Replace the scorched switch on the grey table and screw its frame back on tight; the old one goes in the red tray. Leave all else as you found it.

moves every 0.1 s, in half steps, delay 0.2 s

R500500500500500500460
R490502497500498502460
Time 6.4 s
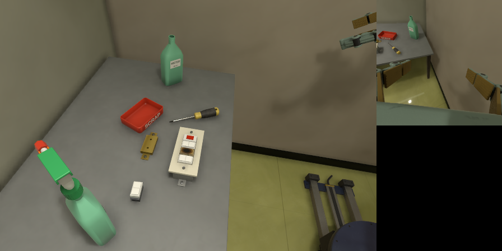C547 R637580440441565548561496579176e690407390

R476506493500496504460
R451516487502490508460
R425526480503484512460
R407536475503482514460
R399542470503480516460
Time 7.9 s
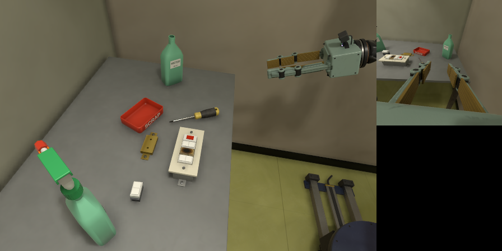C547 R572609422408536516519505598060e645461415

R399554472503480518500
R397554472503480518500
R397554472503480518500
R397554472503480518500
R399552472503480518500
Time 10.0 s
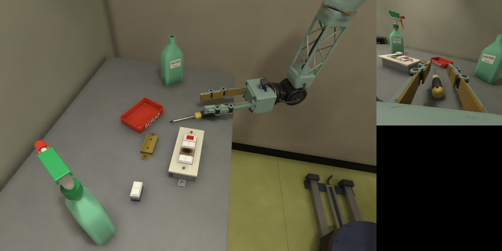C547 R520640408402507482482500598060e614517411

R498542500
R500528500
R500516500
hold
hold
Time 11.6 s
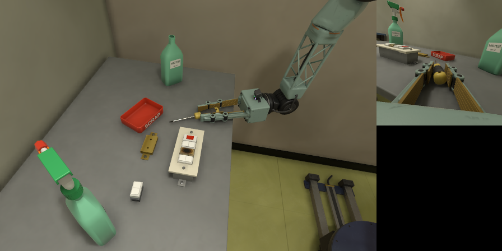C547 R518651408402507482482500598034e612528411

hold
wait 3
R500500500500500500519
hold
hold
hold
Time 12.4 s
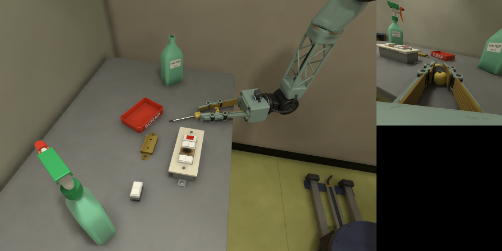C547 R518651408402507482482500598037e612527411

hold
hold
R500500500500498500500
R502500500500496500500
R504500502500492500500
R506500502500486500500
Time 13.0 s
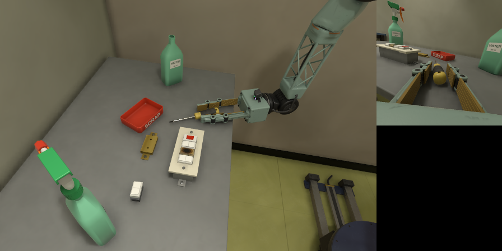C547 R518651408402507481481500598053e613528411

R506500504500486500500
R506500504500488500500
hold
hold
hold
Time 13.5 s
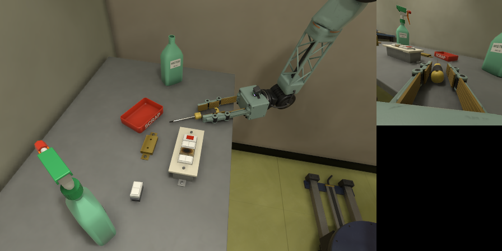C547 R519650409405507471471500596053e616529414

hold
hold
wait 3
R502500496
R502498492500500500460
R502498494500500500460
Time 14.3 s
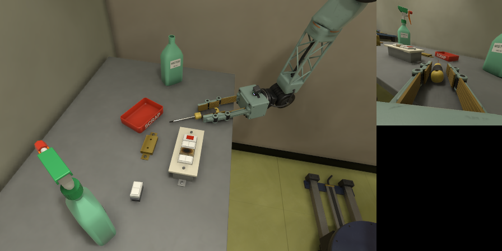C547 R519651408405507471471500596053e616529414

R500500498500498500460
R500500500500498500460
R500500500500500500468
hold
hold
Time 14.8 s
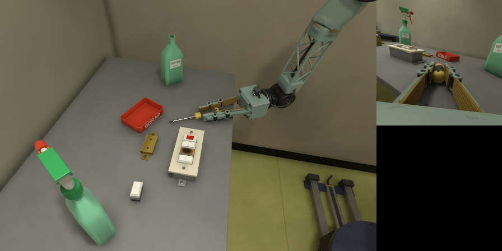C547 R520650407405507471471500596031e616529414

hold
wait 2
R500492502500498498500
R498478504498496492500
R494456508497492478500
R489440509496486466500
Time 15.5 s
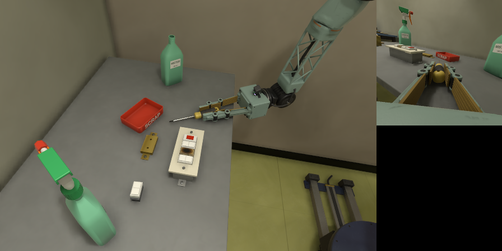C547 R520648408405509470470502595031e616526414

R487430509498484458500
R486432507501486454500
R482432501503488454500
R478430495507492452500
R477428489509494452500
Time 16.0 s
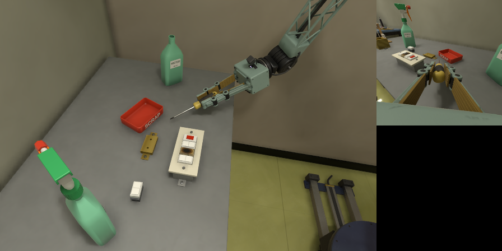C547 R516632409417539459463516591031e617490408

R477428481511498453500
R475434475513504453500
R476438469514506457500
R480444467514508461500
R484450465514510465500
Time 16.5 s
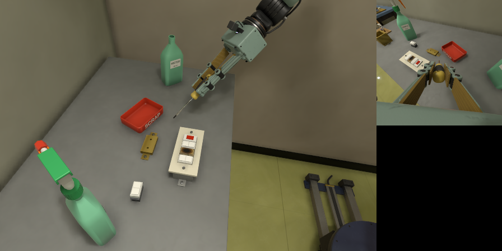C547 R510614404441572464471522593031e613459387

R486456463512514469500
R486460461510514470500
R488464463510516472500
R490468463508516472500
R488470463508516472500
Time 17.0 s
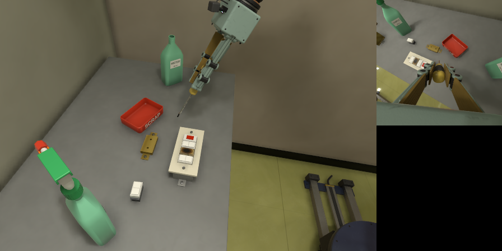C547 R506602395460589478489519598031e609443367

R486472463508518470500
R486474459510518470500
R484478457514518469500
R484484455514518469500
R491494449516516471500
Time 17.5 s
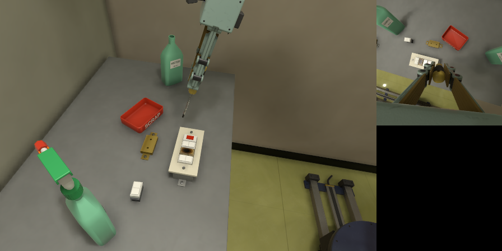C547 R503594385482598490509512599031e602440351

R501502450513510475500
R508508458509504482500
R510512472503502490500
hold
R504504496
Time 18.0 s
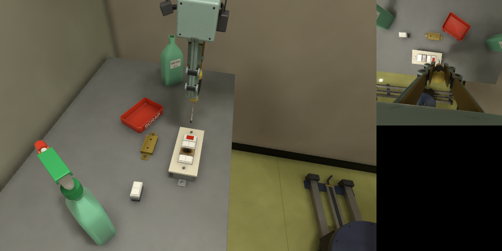C547 R503594374500600501518499598031e594444339

hold
hold
hold
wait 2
R498508500
R496518502
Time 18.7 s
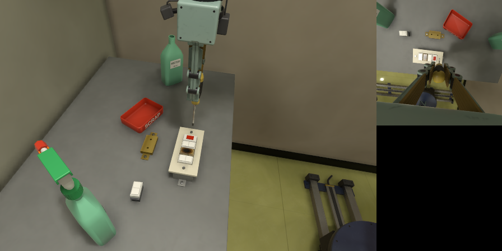C547 R503595373500600500519500598031e594444339

R496528504
R498528504
R500522502500500502500
R502518500
R502512498
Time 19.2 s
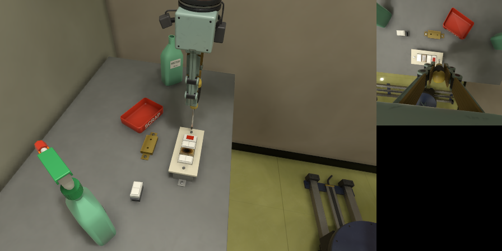C547 R502601374500600500519500598031e592448340

R502510500
R502506500
hold
hold
R500502500500484500500
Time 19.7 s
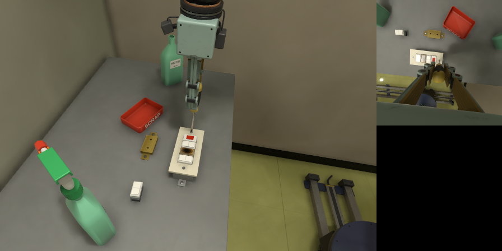C547 R503603374500600500519500598031e592448340

R500504498500466500500
R500504498500446500500
R500504498500428498500
R500504498500422498500
R502504498500420500500
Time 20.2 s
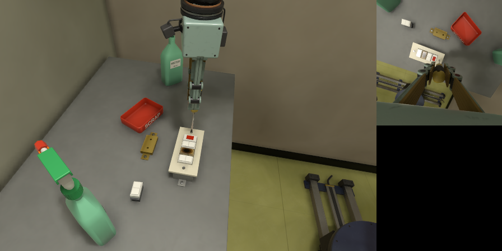C547 R503603373500600500480500598031e592449340

R502504498500420500500
R502504498500420500500
R502504498500420498500
R504504498500420500500
R502504498500420500500
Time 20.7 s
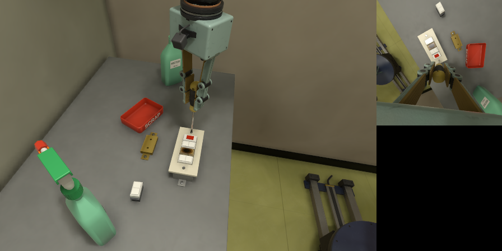C547 R503603373500600500419500558031e592448340

R502504498500420500500
R502502500500422500500
R504502500500422500500
R504502500500422500500
R504502500500422500500
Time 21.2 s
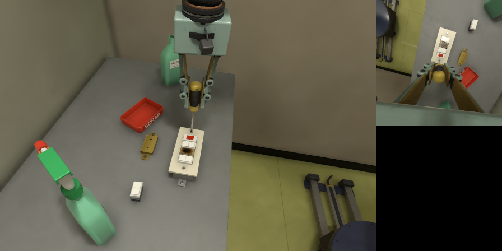C547 R504604373500600500401500487031e592448340

R502502502500422498500
R502502502500422498500
R502502502500422500500
R504502502500422500500
R500502502500422500500
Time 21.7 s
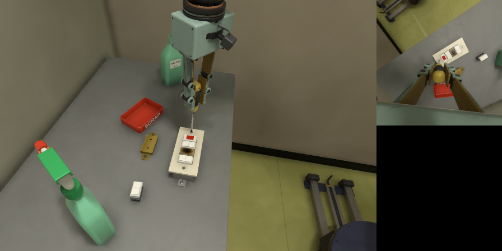C547 R505603373500600500436500424031e592447340

R500502502500422498500
R500502502500422500500
R500502504500422500500
R500502504500422500500
R500502502500422500500
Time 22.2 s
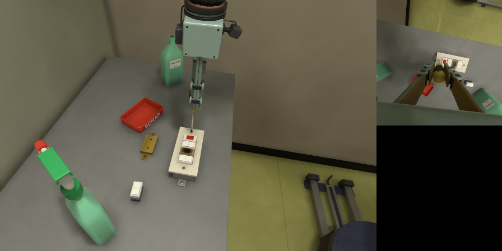C547 R505603374500600500504500400031e593447340

R500502502500422500500
R498502502500422500500
R498502504500424500500
R498502502500422500500
R498504502500422500500
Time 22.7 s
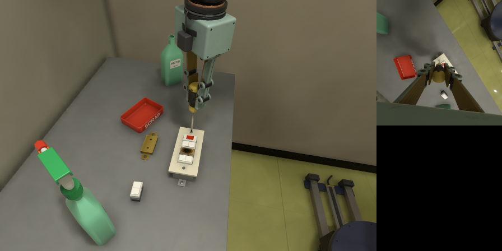C547 R505603375500600500571500429031e592448341

R498504502500424500500
R498504502500440500500
R498504500500458500500
R500504500500478500500
R500504500500492500500
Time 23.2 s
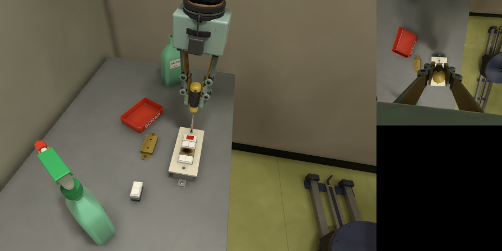C547 R504603375500600500598500482031e592448341

hold
hold
R500498500
R500494500500504500500
R500488500500516500500
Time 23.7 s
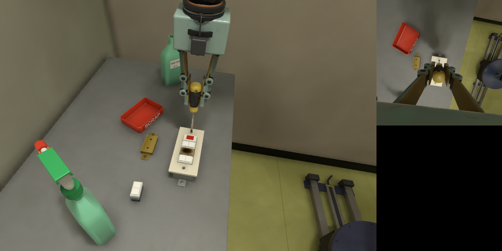C547 R504603375500600500599500486031e592448341

R502484500500532500500
R502486500500552500500
R502490500500570500500
R502494498500578498500
R502492498500578500500
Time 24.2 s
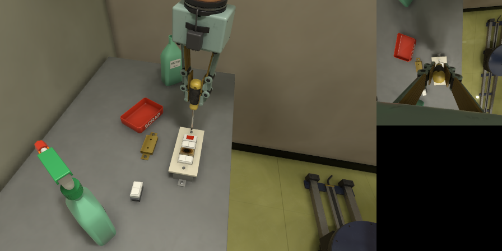C547 R504601375499600500587501450031e594446340

R502492498500576500500
R502492498500576500500
R500492496500578500500
R502492496500578500500
R502492496500578500500
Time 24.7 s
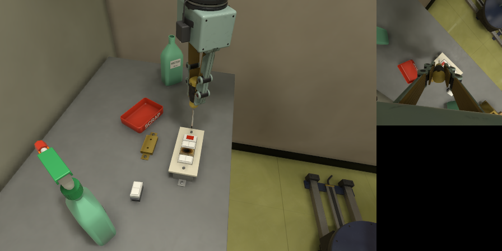C547 R505599374500600501531501405031e594444340

R500494498498578500500
R498494498498578500500
R498494498500578500500
R498494496500578500500
R498492496500578500500
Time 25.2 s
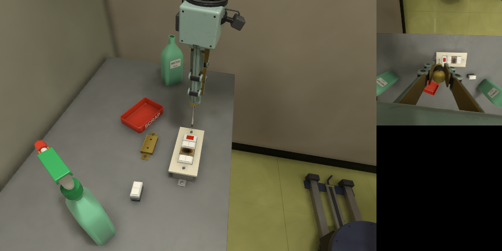C547 R505597373500600500458500409031e595444339

R498494498500578500500
R498496498500578500500
R496498498500578500500
R496500498500578500500
R498500500500578500500
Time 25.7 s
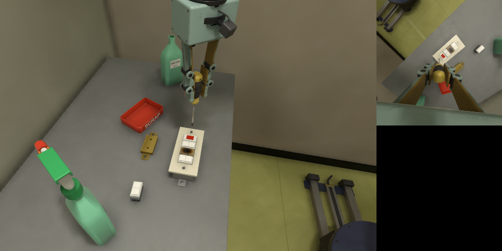C547 R504595373500600500408500462031e595443339

R498500500500578500500
R498498500500578500500
R496500500500578500500
R496500502500578500500
R496500502500580502500
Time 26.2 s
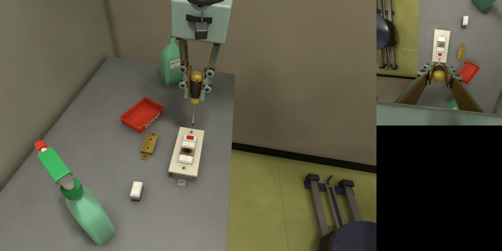C547 R504595373501600500406501534031e594444339

R498498502500580502500
R498498502500578500500
R498500502500578500500
R500500504500578500500
R500500504500578500500
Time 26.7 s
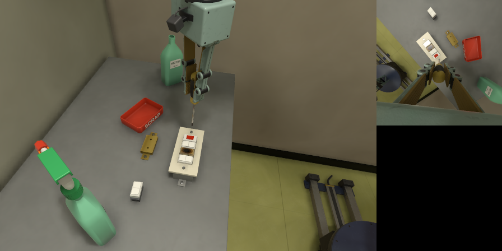C547 R503595373500600500455500589031e594444339

R500500504500576500500
R500500502500562500500
R500498502500544500500
R500498500500524500500
hold
